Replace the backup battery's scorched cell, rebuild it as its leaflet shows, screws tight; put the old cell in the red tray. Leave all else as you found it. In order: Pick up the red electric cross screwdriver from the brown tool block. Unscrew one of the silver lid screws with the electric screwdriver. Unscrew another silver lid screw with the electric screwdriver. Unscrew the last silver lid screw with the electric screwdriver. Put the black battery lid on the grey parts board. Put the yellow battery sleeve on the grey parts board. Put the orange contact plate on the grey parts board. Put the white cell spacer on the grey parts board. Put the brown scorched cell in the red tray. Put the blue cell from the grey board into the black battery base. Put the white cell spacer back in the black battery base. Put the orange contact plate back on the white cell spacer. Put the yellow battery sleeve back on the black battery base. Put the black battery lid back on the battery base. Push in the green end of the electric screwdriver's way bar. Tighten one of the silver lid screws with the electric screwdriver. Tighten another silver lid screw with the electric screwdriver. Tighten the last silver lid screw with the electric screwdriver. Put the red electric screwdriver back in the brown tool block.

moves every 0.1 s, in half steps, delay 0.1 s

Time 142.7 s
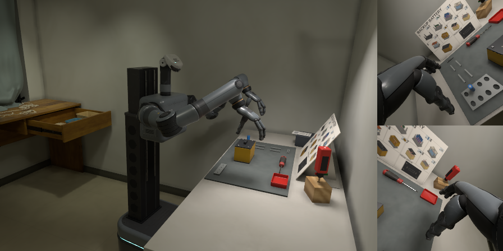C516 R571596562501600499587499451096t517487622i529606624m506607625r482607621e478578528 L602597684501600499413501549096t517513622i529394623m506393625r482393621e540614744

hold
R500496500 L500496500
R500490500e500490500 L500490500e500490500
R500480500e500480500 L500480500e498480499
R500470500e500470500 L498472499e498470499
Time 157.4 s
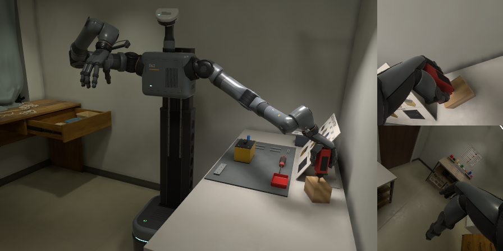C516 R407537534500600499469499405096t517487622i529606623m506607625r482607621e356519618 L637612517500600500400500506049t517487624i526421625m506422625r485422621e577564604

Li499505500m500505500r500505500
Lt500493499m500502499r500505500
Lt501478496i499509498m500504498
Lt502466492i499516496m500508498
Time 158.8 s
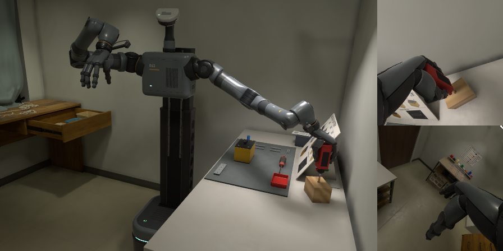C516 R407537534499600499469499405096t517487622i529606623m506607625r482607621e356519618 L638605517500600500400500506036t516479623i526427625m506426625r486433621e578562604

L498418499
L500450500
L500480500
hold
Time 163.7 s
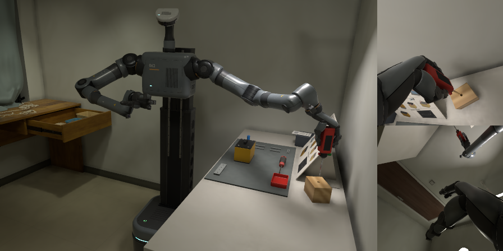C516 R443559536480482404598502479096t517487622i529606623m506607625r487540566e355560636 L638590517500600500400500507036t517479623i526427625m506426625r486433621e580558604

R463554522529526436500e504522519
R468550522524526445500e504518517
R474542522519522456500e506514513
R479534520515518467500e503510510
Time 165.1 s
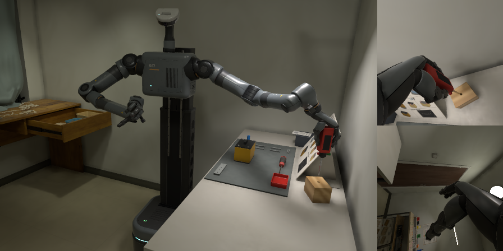C516 R430580545457538418564450442096t517487622i529606623m506607625r487540566e357568642 L634588518500600500400500509036t517479623i526427625m506426625r486433621e581559606

R491528529512518475500 L397456522502526501500
R492528525512518475500 L396470520502530501500
R493530523512520475500 L395486517502532501500
R494530526509520476500 L394494519501534503500e497520535
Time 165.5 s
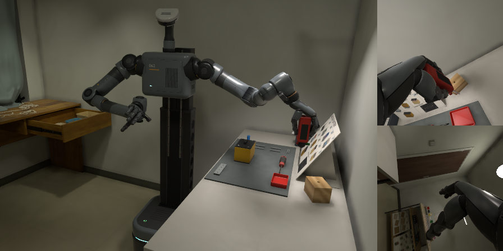C516 R429586551455552427548445432096t517487622i529606623m506607625r487540566e361574647 L615580522501600499404501526036t517479623i526427625m506426625r486433621e582563616

R494530528509518476500 L393496521501536503500e498518533
R492528527512518475500 L393496523502534501500e496516526
R491528524512518475500 L391498522502534501500e496514522
R493528523510518474500 L392498518501536503500e495512518
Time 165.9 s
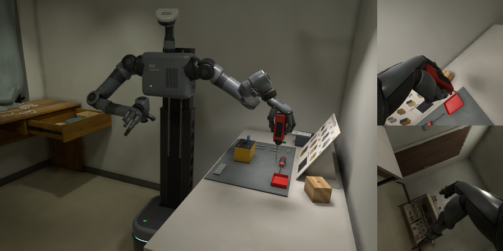C516 R427595557458568440523444420096t517487622i529606623m506607625r487540566e365580652 L589579526501600500415501553036t517479623i526427625m506426625r486433621e581567623

R492530525510518474500 L394498519501536503500e495510513
R492530527512518475500 L391498520499534502500e495508507
R492530527512518475500 L391498522499534502500e497506503
R491530524510520474500 L391498522502536501500e498502495
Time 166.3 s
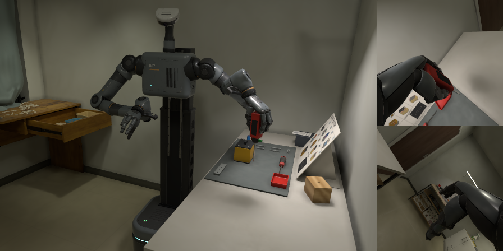C516 R426602563466580451501449414096t517487622i529606623m506607625r487540566e368584658 L566579530501600499432501573036t517479623i526427625m506426625r486433621e580569626

R492530525510518474500 L393498521502536501500e498500489
R492530525511518476500 L394498519501536503500e498500482
R491530524511518476500 L396496520499534502500e494502476
R492524521508514479500 L412496515500528500500e465538474
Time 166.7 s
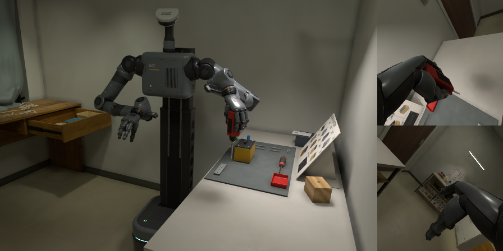C516 R424609569476590463479458412096t517487622i529606623m506607625r487540566e371587665 L542580534501600500453501589036t517479623i526427625m506427625r486433621e580569624

R493520519507512483500 L427496512500524500500e411596476
R494520515508512484500 L434498511501522503500e375614479
R496514509506508490500 L421500515501524503500e362600481
R498504506 L405498517500530500500e365574484
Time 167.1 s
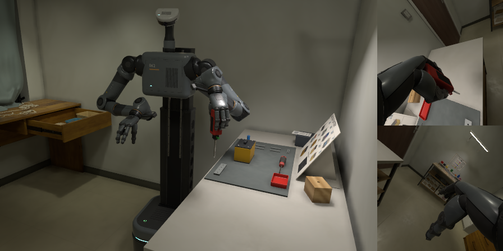C516 R423614573486595471465468412096t517487622i529606623m506607625r487540566e372588670 L526579537500600499471501596036t517479623i526427625m506427625r486433621e564585619

R499500504501500498500 L396496520500534500500e388546484
L393496521500534500500e422524485
L395498521500534500500e444512483
L396500520502534501500
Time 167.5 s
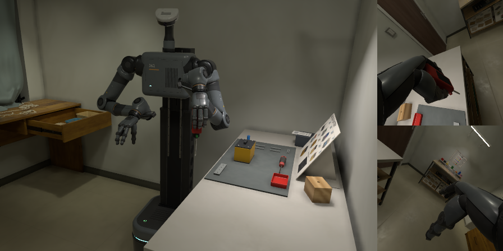C516 R423615574488595472463470412096t517487622i529606623m506607625r487540566e372588671 L503579541500600499495501600036t517479623i526427625m506427625r486433621e540597615

L396500520502534501500
L396498520500534500500
L393498521499534502500
L396498520501534503500
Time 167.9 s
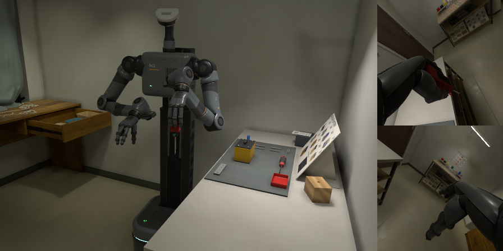C516 R423615574488595472463470412096t517487622i529606623m506607625r487540566e373588671 L480579546501600499521501598036t517479623i526427625m506427625r486433621e532597610

L396498520502534501500
L396498520500534500500
L396498520499534502500e468486462
L396498520501534503500e472480455
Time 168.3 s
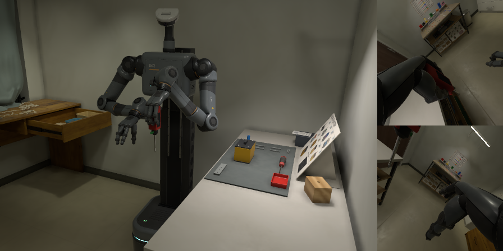C516 R423615574488595472463470412096t517487622i529606623m506607625r487540566e373588671 L457579550501600499546500589036t517479623i526427625m506427625r486433621e522595603

L396498520501534503500e472474451
L396498520501534503500e475466443
R500500500 L424500513501524503500e482474459
L466500506501512503500
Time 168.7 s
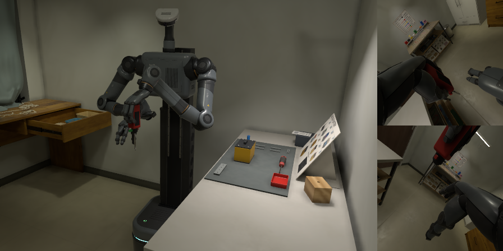C516 R423615574488595472463470412096t517487622i529606623m506607625r487540566e373588671 L434579554501600499567501574036t517479623i526427625m506427625r486433621e516589591

hold
hold
L503496499
hold
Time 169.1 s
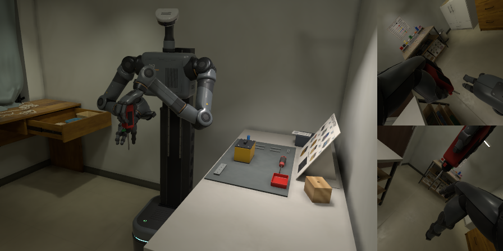C516 R423615574488595472463470412096t517487622i529606623m506607625r487540566e372588671 L429579555500600499571501570036t517479623i526427625m506427625r486433621e515588589

hold
hold
hold
hold
hold
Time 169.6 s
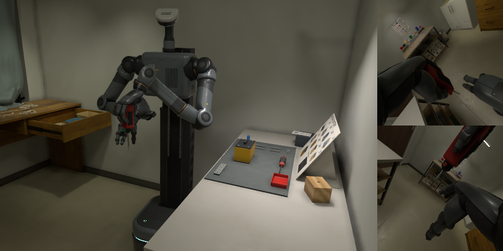C516 R423615574488595472463470412096t517487622i529606623m506607625r487540566e372588671 L429579555499600499571501570036t517479623i526427625m506427625r486433621e515588589

L502498501
hold
L502498501
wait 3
B500500504
B499500510
B499500518
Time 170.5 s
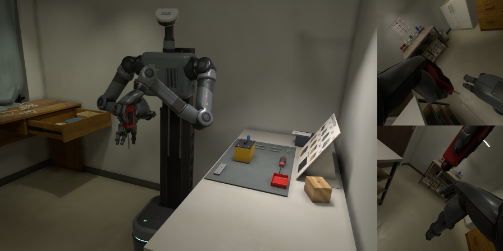C516 R423615574488595472463470412096t517487622i529606623m506607625r487540566e372588671 L430579555499600499571501570036t517479623i526427625m506427625r486433621e515588590

B499500526
B499500532
R503500499 L503498499 B499500538
B498500543
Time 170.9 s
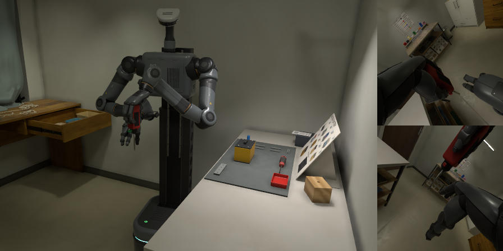C516 R430615571490595471470470410096t517487622i529606623m506607625r487540566e373588664 L438579552500600499566501575036t517479623i526427625m506427625r486433621e521588593

B498500550
B498500555
B498500559
L502498501 B497500564
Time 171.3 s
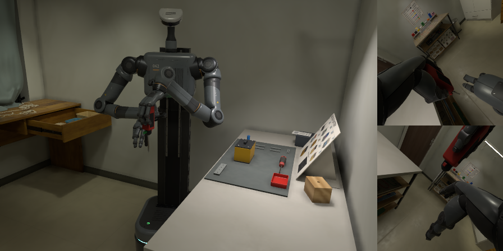C516 R445615566495595470483470406096t517487622i529606623m506607625r487540566e375588650 L456579549500600499554501584036t517479623i526427625m506427625r486433621e532588602

B497500569
B497500573
B497500575
B497500579
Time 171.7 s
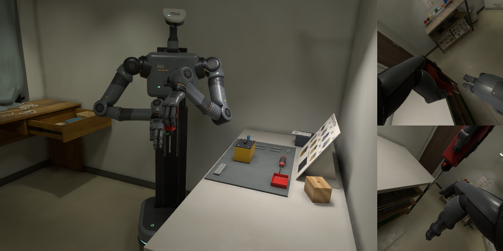C516 R466615564501595470503470405096t517487622i529606623m506607625r487540566e380588631 L480579549500600499536501593036t517479623i526427625m506427625r486433621e544588617

B497500581
B497500583
R501498503 B497500584
B496500584
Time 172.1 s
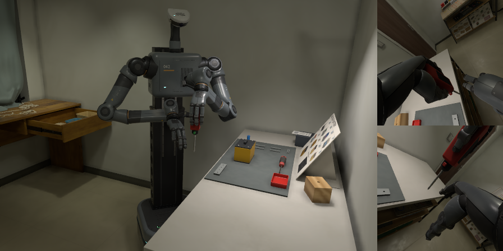C516 R489615566507595471523470408096t517487622i529606623m506607625r487540566e392588611 L505579555500600499515501599036t517479623i526427625m506427625r486433621e554588637

L499498502501498498500 B496500585
L499496502t503469490m500514495 B497500584
R500500500 B497500583
B496500581
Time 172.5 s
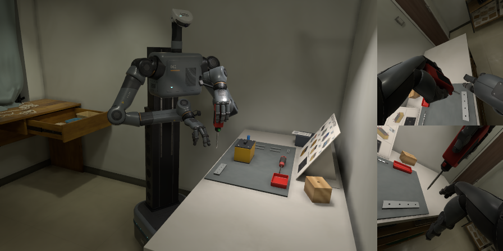C516 R517615577515595474548470418096t517487622i529606623m506607625r487540566e409588594 L536579570501600500485500599036t517479623i526427625m506427625r486433621e559588660

B497500579
B497500576
B497500572
B497500568
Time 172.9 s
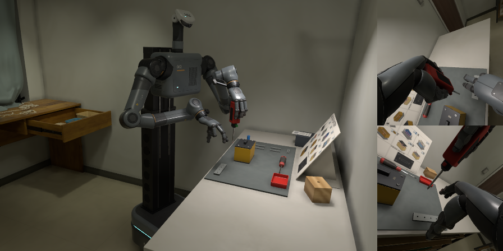C516 R538615591521595478567470432096t517487622i529606623m506607625r487540566e429588582 L558579590501600500462500593036t517479623i526427625m506427625r486433621e559588682

B497500563
B497500559
L498498499 B498500554
B498500548
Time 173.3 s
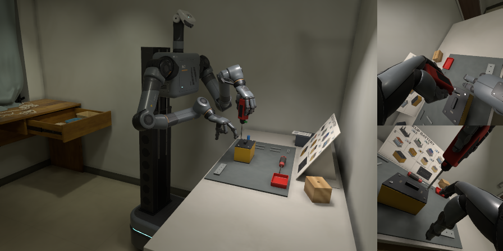C516 R551615606525595483579470446096t517487622i529606623m506607625r487540566e446588576 L571579609501600500445500583036t517479623i526427625m506427625r486433621e554588700

R498500499 B498500541
B499500535
B499500529
L498498499500502500500 B499500523
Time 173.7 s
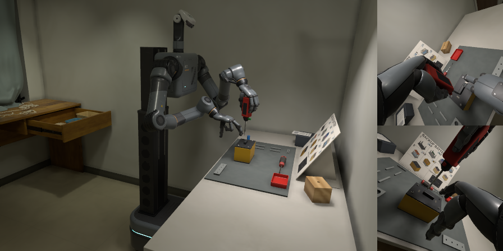C516 R558615617527595486584470456096t517487622i529606623m506607625r487540566e458588574 L578579622501600500435500576036t517479623i526427625m506427625r486433621e550588711

L498498499 B499500515
R499500497 L499498497 B500500508
hold
hold
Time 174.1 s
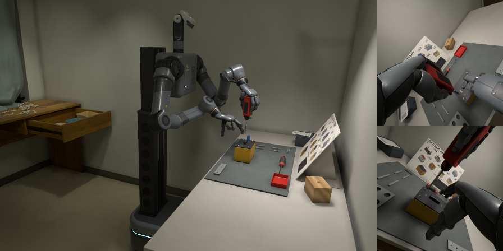C516 R561615623528595488587470462096t517487622i529606623m506607625r487540566e463588574 L580579629501600500431500573036t517479623i526427625m506427625r486433621e547588715

hold
hold
R500528504500498500500 L500514506500498500500
R503554508500496500500 L503528510500496500500
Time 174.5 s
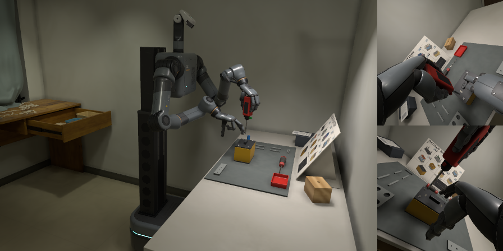C516 R561615622528595488587470462096t517487622i529606623m506607625r487540566e463588574 L581580628501600500431500572036t517479623i526427625m506427625r486433621e547588715

R502554507 L503520508
R499540504 L500504504
R499522502
L498498499
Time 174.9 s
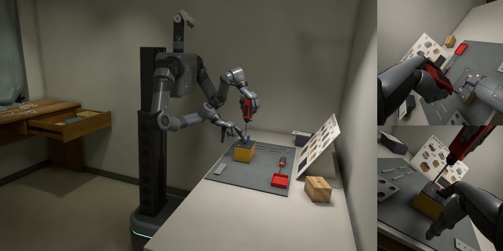C516 R562626623528595488588470463096t517487622i529606623m506607625r487540566e462589575 L581584630501600500430500571036t517479623i526427625m506427625r486433621e546589717

R498500499
R500500500 L500498500
hold
L499498502
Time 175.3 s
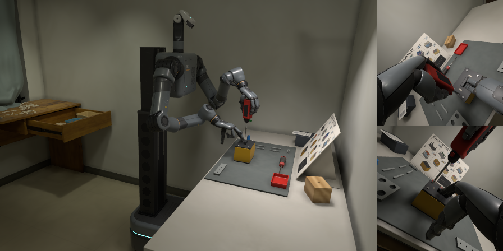C516 R562627623528595488588470463096t517487622i529606623m506607625r487540566e462589575 L581584630501600500430500571036t517479623i526427625m506427625r486433621e545589717

hold
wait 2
R500506500
R500512500
R497514501
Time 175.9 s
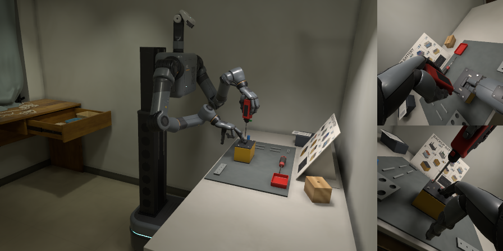C516 R562627623528595488588470463096t517487622i529606623m506607625r487540566e462589575 L581584630501600500430500571036t517479623i526427625m506427625r486433621e545589718

R497512501
R500514500
R500516500
R500518500m500497501
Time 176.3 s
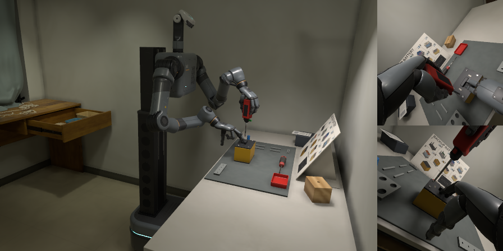C516 R562629624529595487587468463096t517487622i529607623m506610624r487540566e461589576 L581584630501600500430500571036t517479623i526427625m506427625r486433621e545589718

R501518498
Rm500495502
R501516498502498505500m500494502
Ri500498501m500493503
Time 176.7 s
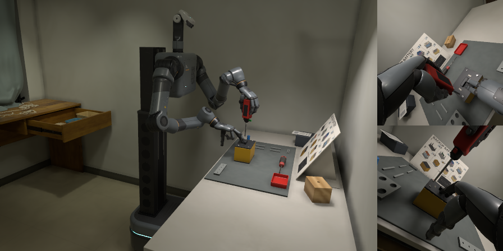C516 R562629624531594487587466463096t517487622i529607623m506611623r487540566e461589576 L581584630501600500430501571036t517479623i526427625m506427625r486433621e545589718

Rm500492503
hold
R501518498m500491503 L499500502
R501522498i500497501m500490503 L497502503
L494504504
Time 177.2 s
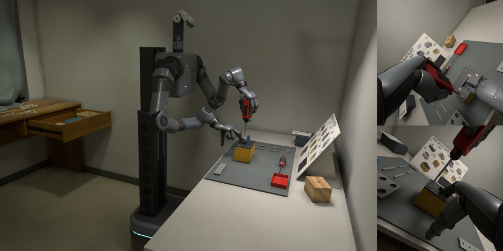C516 R562629624532594487587465464096t517487622i529607623m506610624r487540566e461589576 L580584630501600500430501571036t517479623i526427625m506427625r486433621e545589718

Rm500489503 L494506504
R501522498m500488503 L499508502500498500500
R501524498 L503510499
Rm500487503 L504512500500500500500
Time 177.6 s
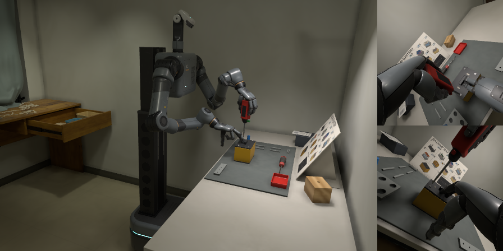C516 R562630624533593486586464464096t517487622i529607623m506610624r487540566e461589576 L579585631501600500429501571036t517479623i526427625m506427625r486433621e544590719

Ri500497501 L504512500
Rm500486503 L503512499
R501524498m500485503 L503510497
Ri500497501 L503510499
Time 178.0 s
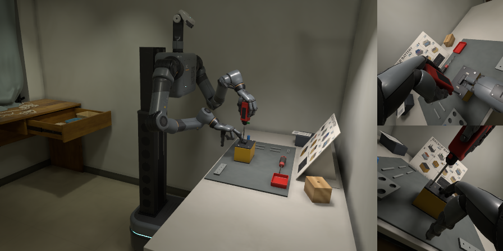C516 R562630624533593486586464464096t517487622i529607623m506610624r487540566e461589576 L579588631501600500430501571036t517479623i526427625m506427625r486433621e543591721

Rm500484503 L503500499
hold
Rm500483503 Lt505469491
Ri500497501 L504500500
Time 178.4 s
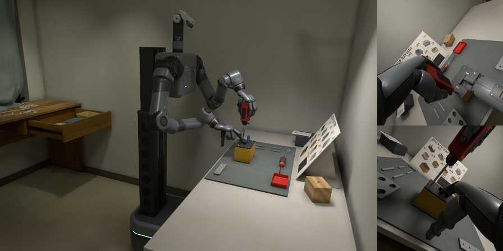C516 R562630624533593486586464464096t517487622i529606623m506610624r487540566e461589576 L579588631501600500430501571036t517479623i526427625m506427625r486433621e543591721

Rm500483503
Rm500482503
L504502500
Rm500481503 L504512500
Ri500497501 L503522499
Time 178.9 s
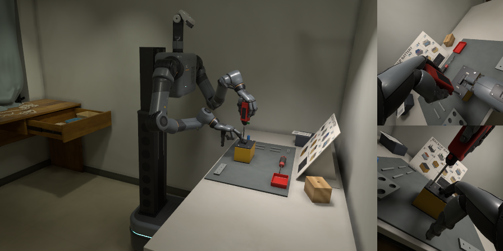C516 R562630624533593486586464464096t517487622i529606623m506609624r487540566e461589576 L579588631501600500430501571036t517479623i526427625m506427624r486433621e543591721

Ri500496501 L503522499
R500526500i500495501m500480503 Lt503467489i498520495m500511497
Ri499494501
Ri499494502m500479503
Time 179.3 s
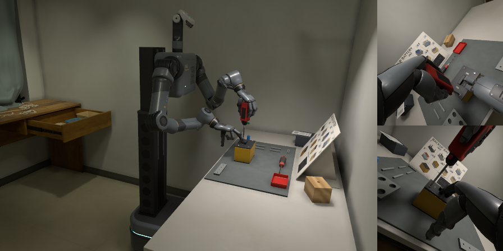C516 R562630624533593486586464464096t517487622i529605623m506609624r487540566e461589576 L578588631502600499430502571036t517479623i526427625m506427624r486433621e542591721

R498526499i499493502
Ri499492503m500478503
Ri499490503
hold
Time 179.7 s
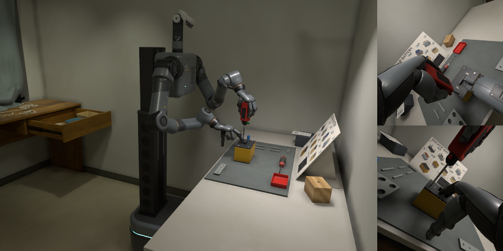C516 R562629624534593486586464464096t517487622i529604624m506609624r487540566e461589576 L579588631502600499430502571036t516479623i526427625m506426624r486433621e542591721

Ri499490502m500478502
Ri499490502m500478502
Rm500478502 L506520500
Ri499489502m500478502
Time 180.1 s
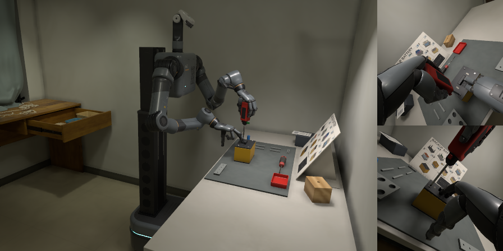C516 R562629623534593486586463464096t517487622i529603624m506608624r487540566e461589576 L579588631502600499430502571036t516479623i526428625m506426624r486433621e542591721

Ri499488503
Ri499487503m500478502
hold
Ri499489502
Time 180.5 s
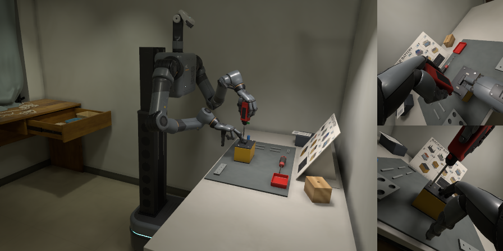C516 R562629623534593486586463464096t517487622i529602625m506607624r487540566e461589576 L579588631501600499430502571036t516479623i526428625m506426624r486433621e542591721

hold
hold
hold
hold
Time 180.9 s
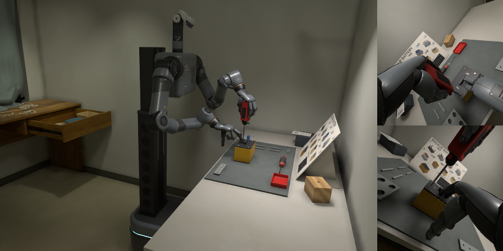C516 R562629623534593486586463464096t517487622i529602624m506607625r487540566e461589576 L579588631501600499430502571036t516479623i526428625m506426624r486433621e542591721

L504520500
hold
hold
hold
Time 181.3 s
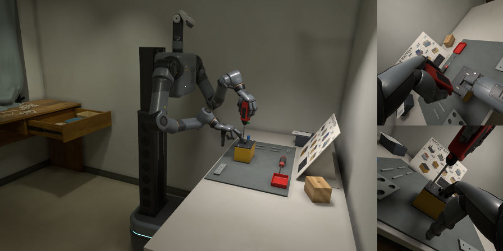C516 R562629623534593486586463464096t517487622i529602624m506607625r487540566e461589576 L579588631502600499430502571036t516479623i526428625m506426624r486433621e543591721

hold
Rm500479502
hold
hold
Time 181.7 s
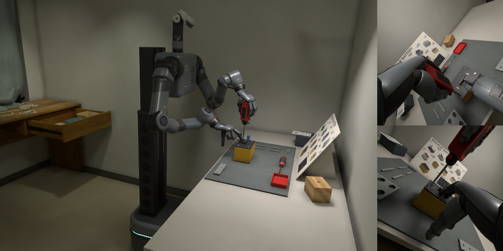C516 R562629623534593486586463464096t517487622i529602624m506607625r487540566e461589576 L579588631502600499430502571036t515479623i526428625m506426624r486433621e543591721

hold
hold
hold
hold
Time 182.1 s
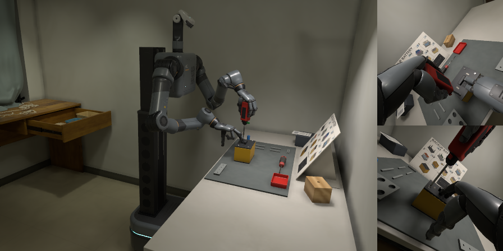C516 R562629623534593486586463464096t517487622i529602624m506607625r487540566e461589576 L579588631502600499430502571036t515479623i526428625m506426624r486433621e543591721

hold
hold
hold
hold
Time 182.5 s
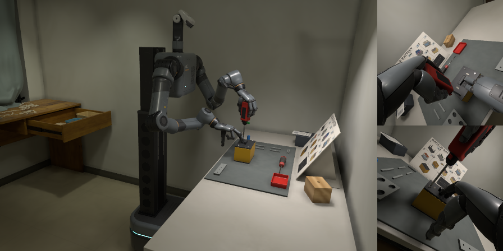C516 R562629623534593486586463464096t517487622i529602624m506607625r487540566e461589576 L579588631501600499430502571036t515479623i526428625m506426624r486433621e543591721

hold
hold
hold
L504498501
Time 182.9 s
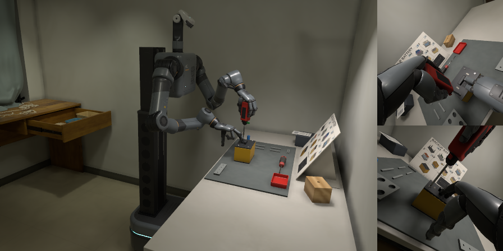C516 R562629623534593486586463464096t517487622i529602624m506607625r487540566e461589576 L579588631501600499430502571036t515479623i526428625m506426624r486433621e543591721

L509480499
Rm500480502 L531478486
L552488477500502500500
R494528500 L561500475
